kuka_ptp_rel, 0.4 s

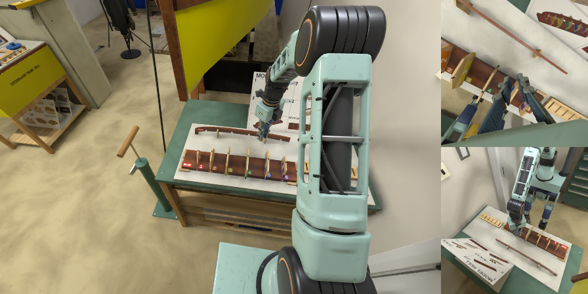R joints -6 45 -1 90 1 46 -43, 578 49 149, -1 0 -100, 74 -67 0, 18. Torso joints 422. Base. Head 9 52. Camera -5 147 772, 61 10 -78, 15 -99 0

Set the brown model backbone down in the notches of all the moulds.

PTP_REL {A1 -0.38, A2 4.49, A3 4.20, A4 -8.94, A5 -3.60, A6 4.39, A7 -10.32}
